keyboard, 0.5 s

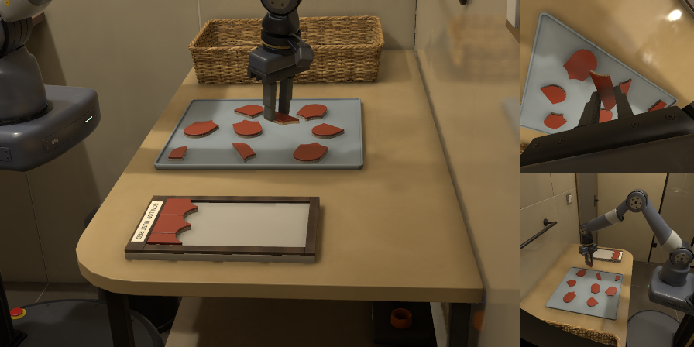R 8 453 1250, -9 99 12, -73 2 -68, 26. Base. Camera 1355, -2 42 91, 100 5 0

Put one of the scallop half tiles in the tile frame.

> a67 f10 s121 q25 x10
